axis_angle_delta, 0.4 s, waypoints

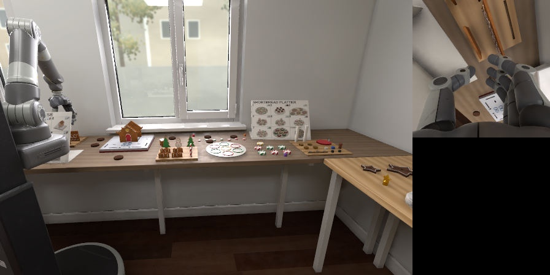R 477 350 175, 4 1 -100, 99 -12 4, 24, tips 0 -25 176, 30 22 179, 0 22 178, -30 23 179. Base. Camera -480 -961 505, 90 31 -32, 32 -95 -1

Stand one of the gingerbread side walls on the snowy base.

position: -1.6 4.4 -3.3; rotation: -0.01 -0.05 1.00 26.7; gripper: 2.4; thumb: 0.0 0.1 0.0; index: 0.0 0.0 0.0; middle: 0.0 0.0 0.0; ring: 0.0 -0.1 0.0
